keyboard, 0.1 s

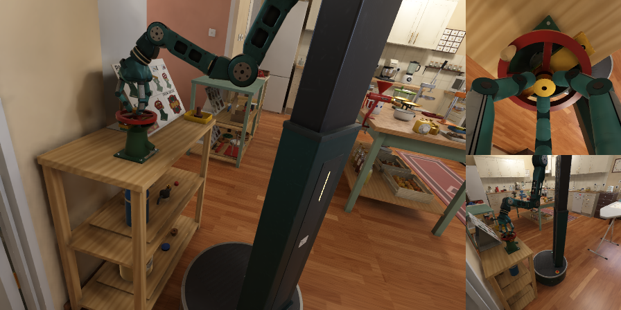R -281 269 805, 0 100 0, 99 0 12, 26, tips 0 -20 152, 19 11 152, -18 10 152. Base. Camera 438, 7 43 90, 99 -15 0

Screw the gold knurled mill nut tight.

> q10 z4 thumb 0 -2 0 index 2 1 0 middle -1 1 0
